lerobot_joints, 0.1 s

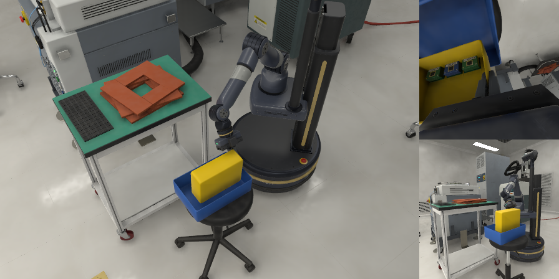R joints -68 53 61 39 57 93, 182 615 729, -40 40 -82, -70 -72 0, 4. Torso joints 286. Camera 83 1623 1962, 14 -66 -74, -98 -19 -1
{"j1.pos": -68.0, "j2.pos": 53.3, "j3.pos": 61.5, "j4.pos": 38.5, "j5.pos": 57.2, "j6.pos": 93.0, "grip.pos": 4, "t1.pos": 285.5}

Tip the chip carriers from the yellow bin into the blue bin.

{"j1.pos": -66.4, "j2.pos": 55.9, "j3.pos": 64.5, "j4.pos": 47.8, "j5.pos": 53.7, "j6.pos": 82.9, "grip.pos": 0, "t1.pos": 285.7}
